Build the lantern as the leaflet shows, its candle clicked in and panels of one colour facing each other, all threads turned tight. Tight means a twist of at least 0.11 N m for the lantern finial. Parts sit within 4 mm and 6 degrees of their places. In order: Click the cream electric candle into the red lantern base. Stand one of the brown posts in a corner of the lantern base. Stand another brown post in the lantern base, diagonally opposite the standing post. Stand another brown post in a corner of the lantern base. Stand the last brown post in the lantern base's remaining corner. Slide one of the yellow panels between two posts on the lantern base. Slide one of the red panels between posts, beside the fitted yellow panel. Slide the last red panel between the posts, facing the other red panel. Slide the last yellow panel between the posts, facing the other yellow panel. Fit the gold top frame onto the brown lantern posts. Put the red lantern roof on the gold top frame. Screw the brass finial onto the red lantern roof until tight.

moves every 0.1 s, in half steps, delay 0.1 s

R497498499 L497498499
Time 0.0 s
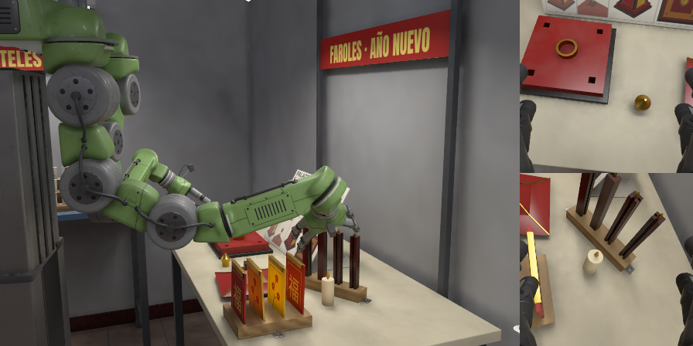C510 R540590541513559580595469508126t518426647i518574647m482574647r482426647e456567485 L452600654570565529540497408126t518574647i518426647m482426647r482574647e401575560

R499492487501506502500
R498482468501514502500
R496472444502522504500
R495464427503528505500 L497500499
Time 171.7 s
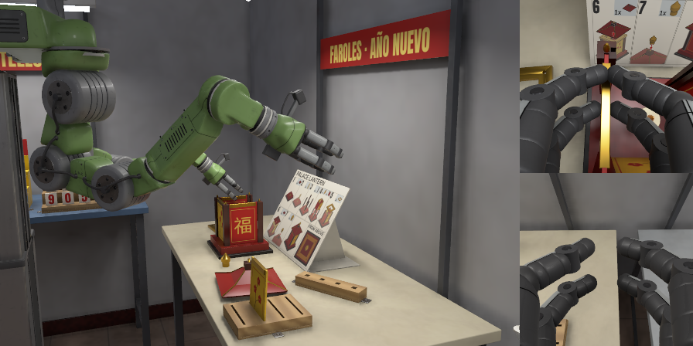C510 R535539495581550530535500406017t518483647i518517646m482517646r482483647e426552503 L476599702568570522531500405000t518507646i518494646m482489647r482510647e387564628

Lt500499500i500502499m500505498r500495498
Lt500503501i500497500m500501499r500500499
Lt500508500i500491500m500496499r500505499
Lt500509501i500490501m500494500r500506500
Lt500507500m500494500r500506500
Lm500496500
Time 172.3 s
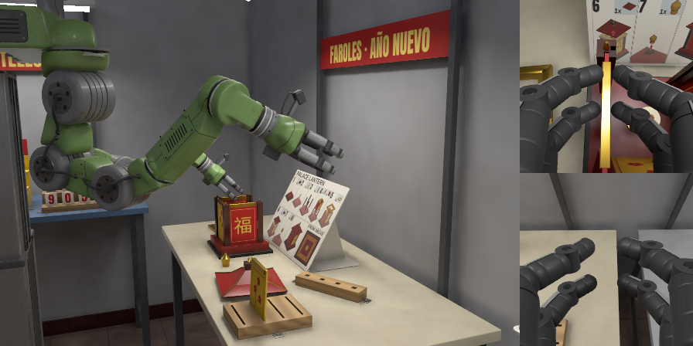C510 R535539495581550530535500406017t518483647i518517646m482517646r482483647e426552503 L476599702567571522531500405010t518514646i518488646m482486646r482514646e387564628

Lt500501500i500498500m500499500r500502500
hold
hold
hold
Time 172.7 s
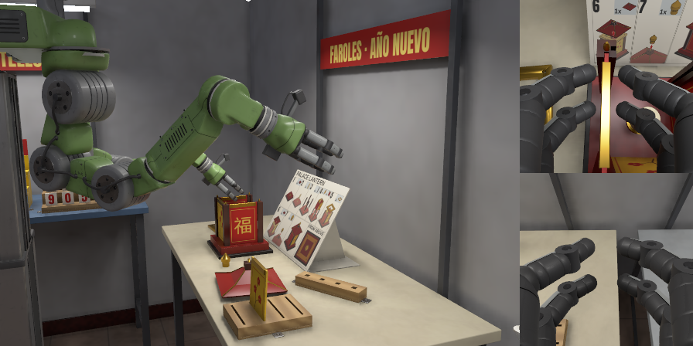C510 R535539495581550530535500406017t518483647i518517646m482517646r482483647e426552503 L476599702567571522531500405018t518517647i518484647m482483647r482517647e387564628

L497476493
L496454482
L507446457500504500500
L521454431500508500500
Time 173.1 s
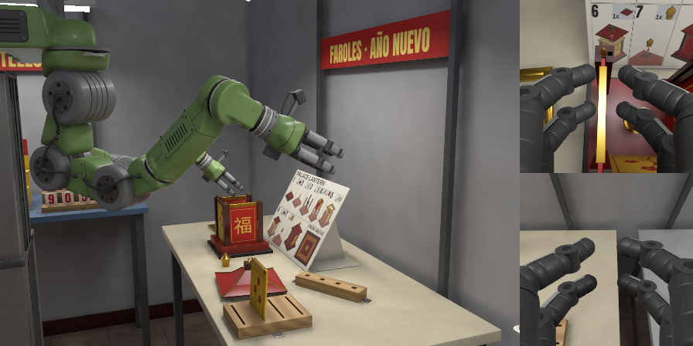C510 R535539496581550530535500406017t518483647i518517646m482517646r482483647e426552503 L476595701568570522531500405018t518517647i518483647m482483647r482517647e386562627

L533470414497514499500
L541486408497520499500
L545496406498522501500
L545502406498522501500
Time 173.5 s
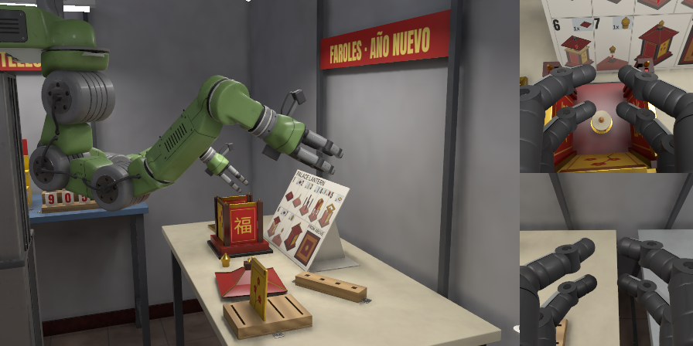C510 R535539495581550530535500406017t518483647i518517646m482517646r482483647e426552503 L483588684569570515522499402018t518517647i518483647m482483647r482517647e386561622

L545502406499522498500
L545502406499522498500
L543502407497522499500
L543502407497522499500
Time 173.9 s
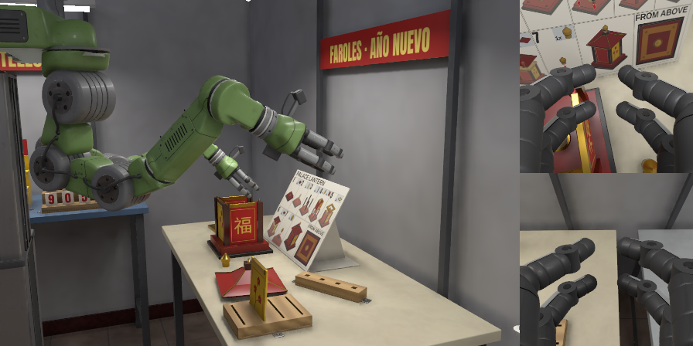C510 R535539495581550530535500406017t518483647i518517646m482517646r482483647e426552503 L493589663571571504507499400018t518517647i518483647m482483647r482517647e387561618

L545502406497522499500
L545502406497522499500
L546502408497524499500
L546504408498524501500
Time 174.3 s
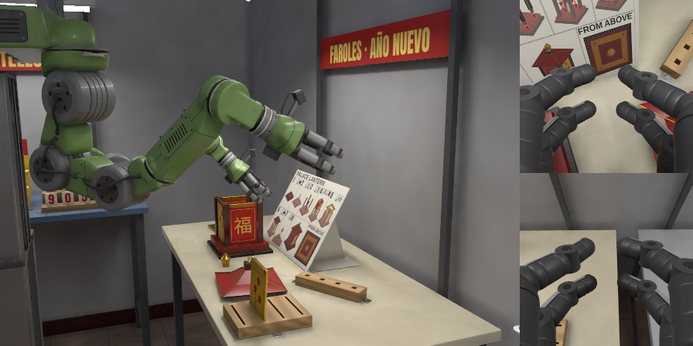C510 R535539495581550530535500406017t518483647i518517646m482517646r482483647e426552503 L503589643570571492491498400018t518517647i518483647m482483647r482517647e391561616

L545502406498522501500
L543500407497520499500
L543502407497522499500
L544502409497522499500
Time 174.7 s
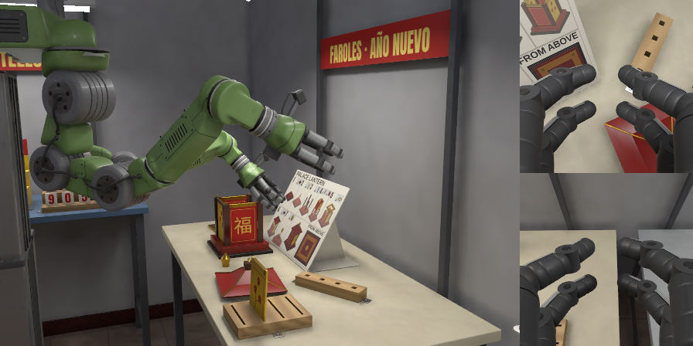C510 R535539495581550530535500406017t518483647i518517646m482517646r482483647e426552503 L513590622568571480475497403018t518517647i518483647m482483647r482517647e398560614

L546502408500522500500
L546502408500522500500
L545502406497522499500
L543502407497522499500
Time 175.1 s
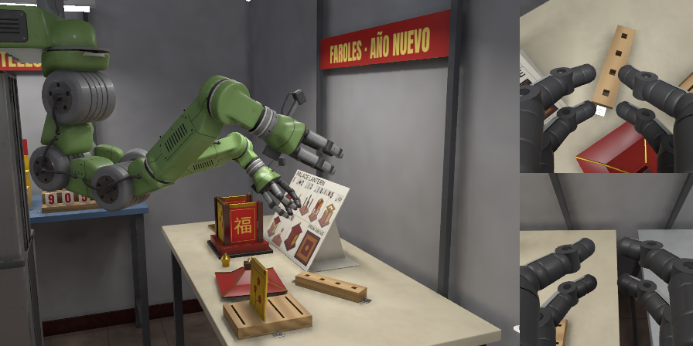C510 R535539495581550530535500406017t518483647i518517646m482517646r482483647e426552503 L524591602563571469459496409018t518517647i518483647m482483647r482517647e408557611

L544500409498522501500
L544500409498522501500
L544500414499520498500
L538500421499518498500
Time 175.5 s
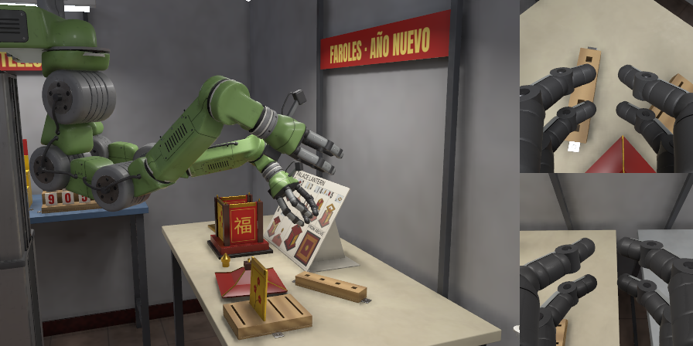C510 R535539495581550530535500406017t518483647i518517646m482517646r482483647e426552503 L534592582557571458445494417018t518517647i518483647m482483647r482517647e421552607

L532500432498516501500
L526500446498512501500
L513498472499506498500
L502498495
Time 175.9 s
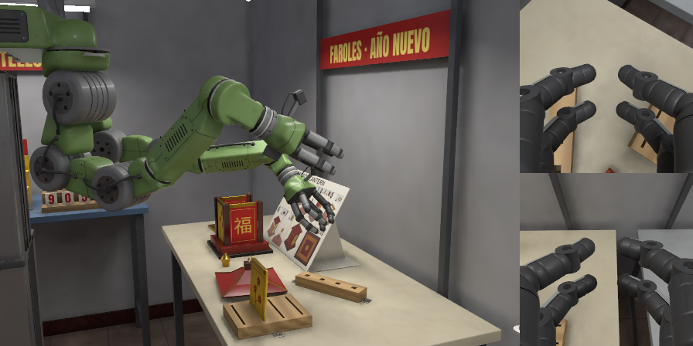C510 R535539495581550530535500406017t518483647i518517646m482517646r482483647e426552503 L541593566551571451436494424018t518517647i518483647m482483647r482517647e432546602

hold
L496496502
hold
hold
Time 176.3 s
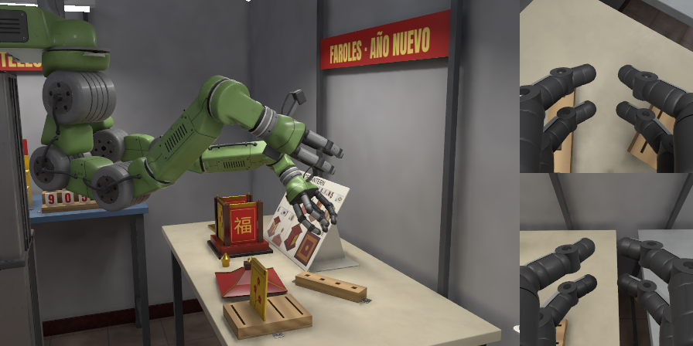C510 R535539495581550530535500406017t518483647i518517646m482517646r482483647e426552503 L542593565551571451435494424018t518517647i518483647m482483647r482517647e433545602

B499503497
B497511489
B494523476
B491535463
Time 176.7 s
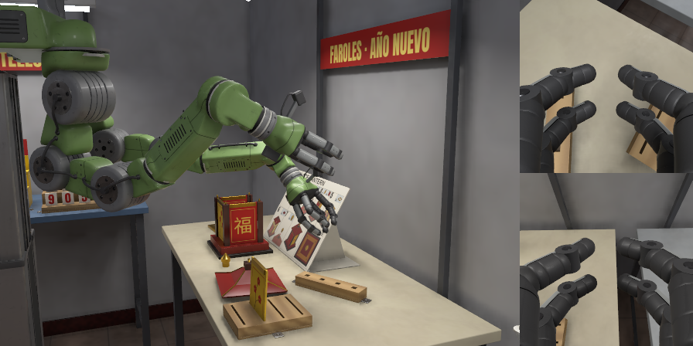C510 R534540494581550529534500406017t518483647i518517646m482517646r482483647e425552504 L542593563550571450434494425018t518517647i518483647m482483647r482517647e432545602

B488545452
B486553443
B485559436
B485563432
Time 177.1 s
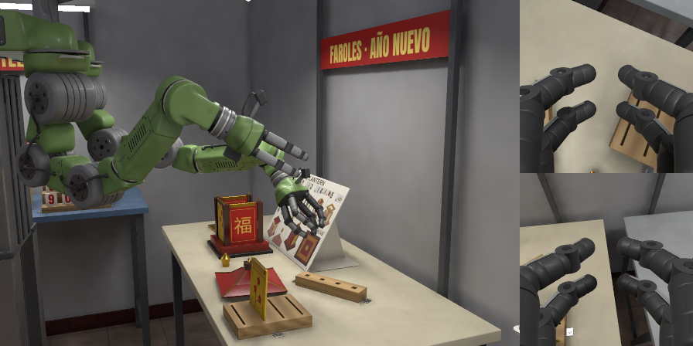C510 R513539488585550518521500402017t518483647i518517646m482517646r482483647e407552512 L531592556543570444425494435018t518517647i518483647m482483647r482517647e428546609

B485563431
B485562433
B486558437
B487553443
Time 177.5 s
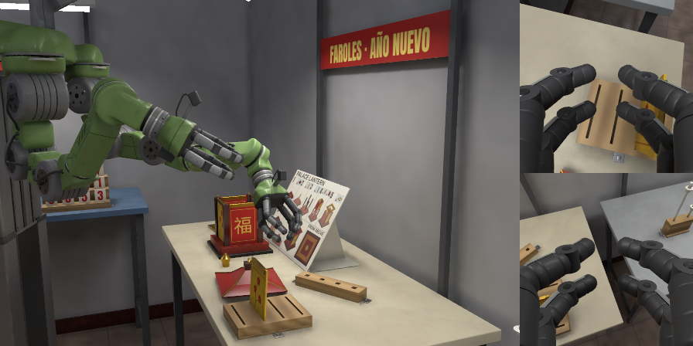C510 R483539484587550501501500400017t518483647i518517646m482517646r482483647e384552528 L513592547531570436413494451018t518517647i518483647m482483647r482517647e424545619

B489545451
B491535462
B494523474
L500502496 B497511488
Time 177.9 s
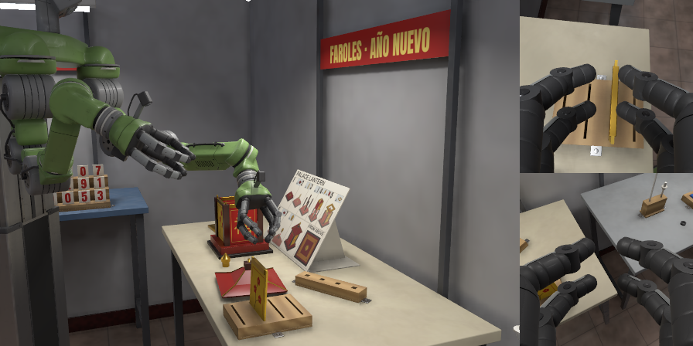C510 R460539486586550487486500401017t518483647i518517646m482517646r482483647e369552543 L500592543521570432407494465018t518517647i518483647m482483647r482517647e422545627

hold
hold
hold
hold
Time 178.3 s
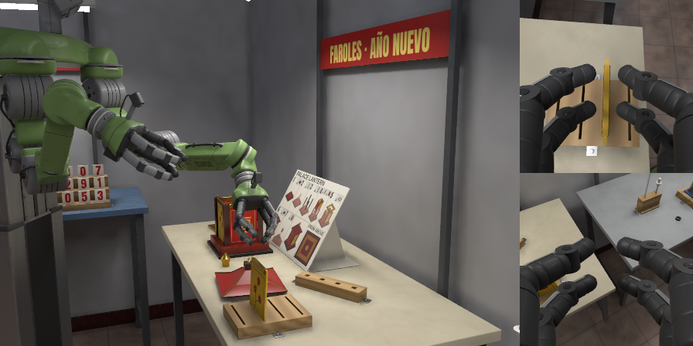C510 R458539485585550486483500401017t518483647i518517646m482517646r482483647e367552546 L498593542520571432406494467018t518517647i518483647m482483647r482517647e422545628

hold
hold
hold
hold
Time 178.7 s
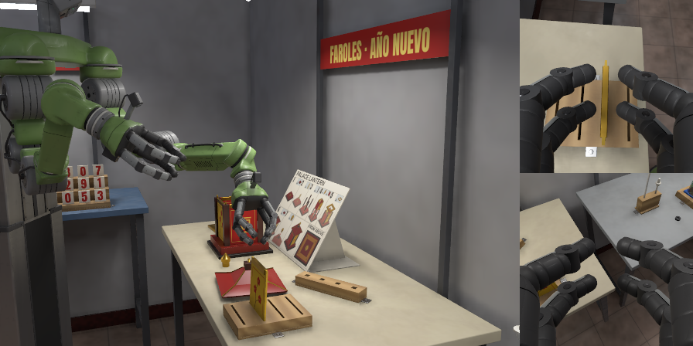C510 R457539485585550486484500401017t518483647i518517646m482517646r482483647e367552546 L498592542520570432406494467018t518517647i518483647m482483647r482517647e421545628

hold
L498500496
L498498496500502500500
L497498499
